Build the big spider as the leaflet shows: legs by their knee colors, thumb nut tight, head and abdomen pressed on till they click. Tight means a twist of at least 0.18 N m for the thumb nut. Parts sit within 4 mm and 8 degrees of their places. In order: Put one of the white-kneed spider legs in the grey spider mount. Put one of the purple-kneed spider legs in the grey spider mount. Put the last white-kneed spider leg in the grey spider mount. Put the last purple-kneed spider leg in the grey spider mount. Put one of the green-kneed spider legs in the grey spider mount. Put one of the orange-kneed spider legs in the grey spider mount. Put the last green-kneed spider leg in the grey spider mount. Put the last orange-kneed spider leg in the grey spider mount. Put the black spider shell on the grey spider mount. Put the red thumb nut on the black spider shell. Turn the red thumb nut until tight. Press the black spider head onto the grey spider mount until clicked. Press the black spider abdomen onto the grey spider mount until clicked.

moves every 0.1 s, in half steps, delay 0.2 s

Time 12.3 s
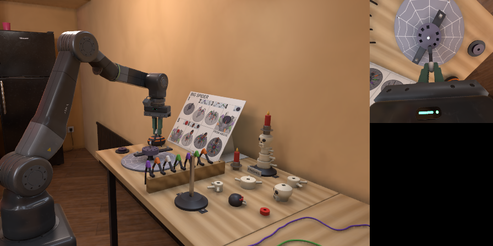C513 R467577550499600500406500534012e408486487

hold
hold
R500498496
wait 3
R500506500504502498500
R498512501505502498500
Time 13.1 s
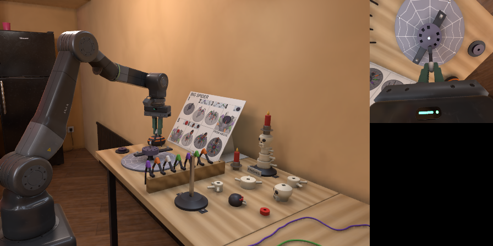C513 R468577550500600500406500534012e408486487

R498516501
R500516500
R499518498
R499518498502500499500
R499510498
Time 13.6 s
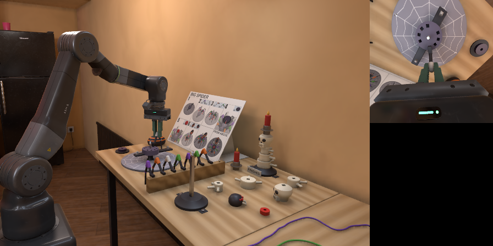C513 R468581550500600502406500535012e408487488

hold
hold
R499498498500500500515
R499498498500500500512
hold
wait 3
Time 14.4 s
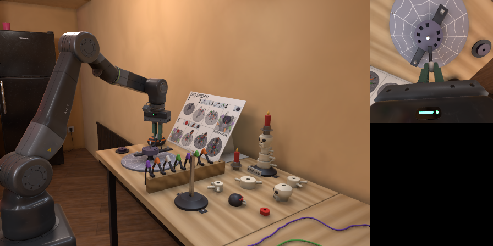C513 R468583550501600502406500535017e408487488

R499488498
R499472498
R508456483500492500500
R522448457499476498500
R542452427497462497500
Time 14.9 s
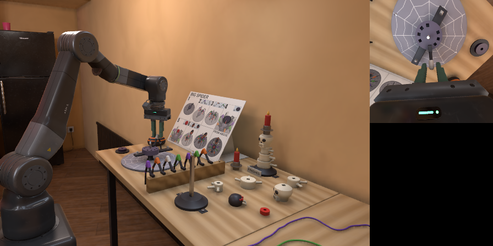C513 R468579550501600502406500534024e408486487

R555470403495454498500
R564486388496452500500
R567492385496452500500
R567496385495452498500
R565502386495452498500
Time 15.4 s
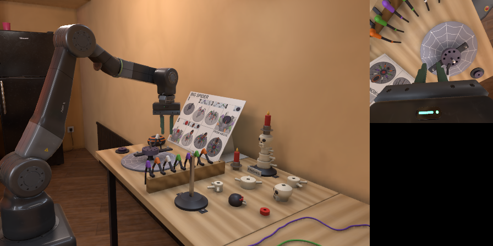C513 R481571528501600500400501497024e409483477

R563506386493452499500
R561510392493452499500
R549516413496458500500
R531520442496470500500
R516516471496482500500
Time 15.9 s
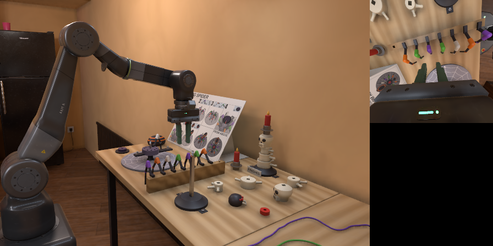C513 R499573498503600496411501455024e416482468

R504506489497492499500
hold
hold
hold
hold
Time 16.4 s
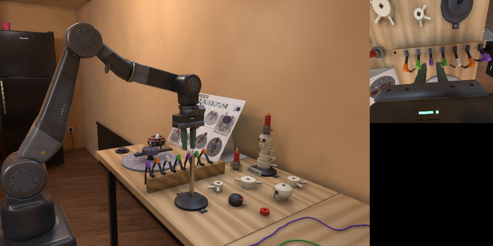C513 R502575493503600495417500445024e419483467

hold
R498498501
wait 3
R497508499
R497520499502500499500
R499534498
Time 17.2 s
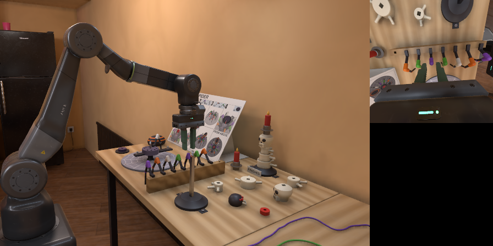C513 R502575493503600495417500445024e419483467

R499540498
R498536501
R497524499500498500476
R497510499
hold
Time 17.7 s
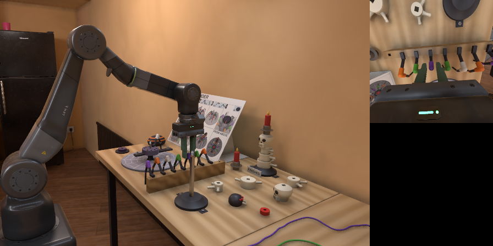C513 R502584493503600495417500445024e422485468

hold
hold
hold
R500496500
R500482500
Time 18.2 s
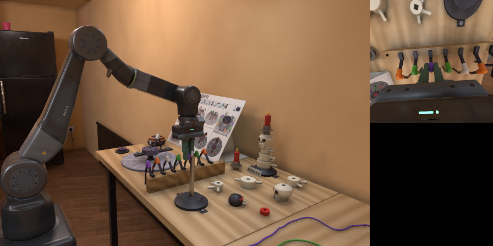C513 R502586493503600495417500444012e422485468

R495466504
R477448526502504499500
R454440554503508501500
R438444576503512501500
R430454588503514501500
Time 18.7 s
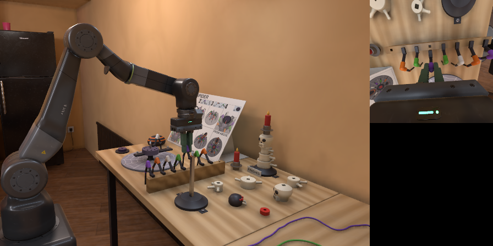C513 R499577497503600496416501446012e419483468

R423460593503516501500
R422466594503518503500
R420472595503518503500
R421480597503518503500
R421492597503516503500
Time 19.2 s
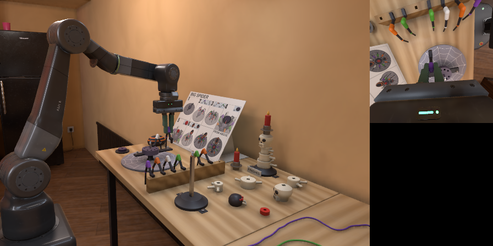C513 R480566521502600498409501459012e407480471

R423506593503516503500
R433534580503514503500
R447556563503510501500
R470558535
R490542511
